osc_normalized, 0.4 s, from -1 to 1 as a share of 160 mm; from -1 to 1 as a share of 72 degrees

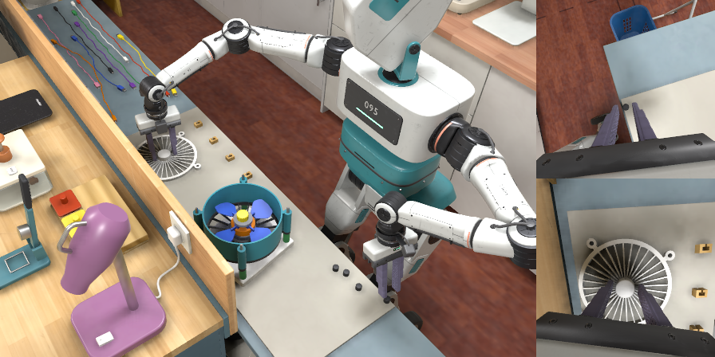R 522 -508 32, 0 0 -100, -98 20 0, 57. L 305 301 65, 4 24 -97, 99 -16 0, 31. Base. Camera 1010 739 1272, -41 -56 -72, -81 58 1

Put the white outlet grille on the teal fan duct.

[0.000, 0.001, -0.002, 0.000, 0.000, 0.000, 0.74, 0.000, 0.000, 0.000, 0.000, 0.000, 0.000, 0.52, 0.000, 0.000, 0.000]
